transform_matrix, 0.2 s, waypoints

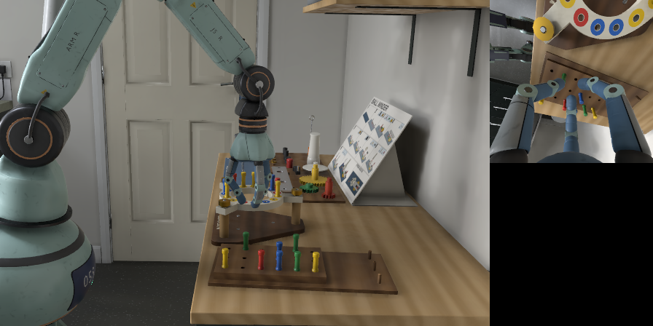R 394 71 130, 1 -1 -100, 98 -22 1, 25, tips 0 -20 147, 18 10 146, -18 10 146. Base. Camera 350 -990 485, 2 97 -25, 100 -2 2
matrix: 0.221 0.975 0.007 0.394 0.975 -0.221 -0.008 0.071 -0.006 0.009 -1.000 0.130; gripper: 0.025; thumb: 0.000 -0.020 0.147; index: 0.018 0.010 0.146; middle: -0.018 0.010 0.146
base: 0.000 0.000 0.000

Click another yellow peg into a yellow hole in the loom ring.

matrix: 0.222 0.975 0.008 0.373 0.975 -0.222 -0.022 0.021 -0.019 0.013 -1.000 0.120; thumb: 0.000 -0.021 0.147; index: 0.018 0.010 0.147; middle: -0.017 0.010 0.147
base: -0.001 0.000 0.000
